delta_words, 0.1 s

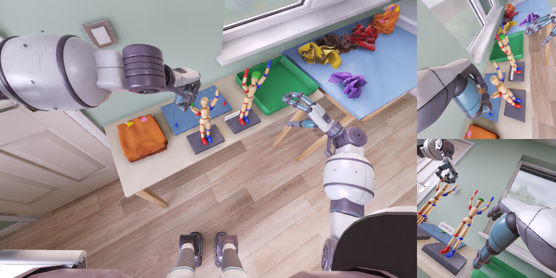R 357 614 468, -66 50 56, -38 -87 33, 119, tips 21 -14 152, 30 130 154, 6 130 154. L -65 468 400, 0 100 3, -43 3 -90, 0, tips 24 -42 133, 27 -70 136, 9 -56 79. Base. Camera 1509, 0 88 47, 100 0 0

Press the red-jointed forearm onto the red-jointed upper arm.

R right 0t500500500i500500500m500500500 L right 4 down 3 near 3 tipaway 2 open 1t502492496i501507497m500501501 B500500500
